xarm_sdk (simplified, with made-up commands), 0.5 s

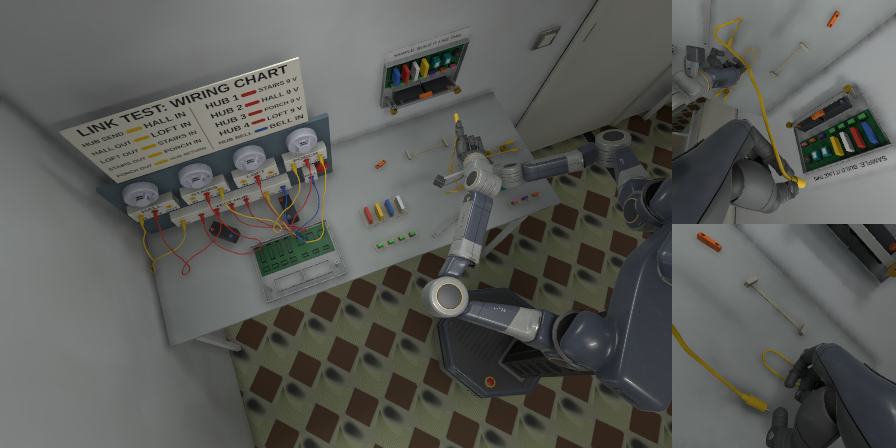R 522 -246 46, 0 0 -100, 92 -40 0, 13, tips 17 27 107, 17 67 108, 7 43 74, -10 40 66, -21 39 59. L 609 -124 440, 74 -66 14, 8 28 96, 0, tips 14 -35 125, 17 -51 126, 7 -44 68, -10 -41 60, -21 -40 54. Base. Camera 411 607 1474, 25 -25 -93, -76 -65 -3
right.set_servo_cartesian([521.7, -245.5, 46.5, -179.9, 0.3, 66.4])
right.set_gripper_position(117)
right.move_thumb(17.0, 27.0, 106.8)
right.move_index(17.3, 67.2, 107.6)
right.move_middle(6.5, 43.2, 73.9)
right.move_ring(-9.8, 40.1, 65.9)
right.move_little(-21.5, 38.9, 59.3)
left.set_servo_cartesian([609.3, -124.5, 439.6, 81.9, 15.1, 46.2])
left.set_gripper_position(0)
left.move_thumb(14.2, -34.7, 125.2)
left.move_index(16.6, -51.4, 125.5)
left.move_middle(6.6, -43.7, 67.7)
left.move_ring(-9.7, -41.1, 60.2)
left.move_little(-21.3, -40.0, 54.3)
base.move(0.0, 0.0, 0.0)

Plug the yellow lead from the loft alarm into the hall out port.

right.set_servo_cartesian([523.9, -235.8, 8.4, -180.1, -0.2, 69.4])
right.set_gripper_position(118)
right.move_thumb(16.9, 26.9, 106.8)
right.move_index(17.9, 67.5, 107.5)
right.move_middle(6.5, 43.3, 73.5)
right.move_ring(-9.9, 40.1, 65.5)
right.move_little(-21.3, 38.8, 59.4)
left.set_servo_cartesian([609.3, -124.7, 439.6, 81.8, 15.1, 46.2])
left.move_thumb(15.1, -44.5, 122.9)
left.move_index(17.2, -44.5, 123.1)
left.move_middle(6.6, -43.7, 67.6)
left.move_ring(-9.9, -41.0, 60.7)
left.move_little(-20.4, -40.2, 54.8)
base.move(0.0, -0.1, 0.0)
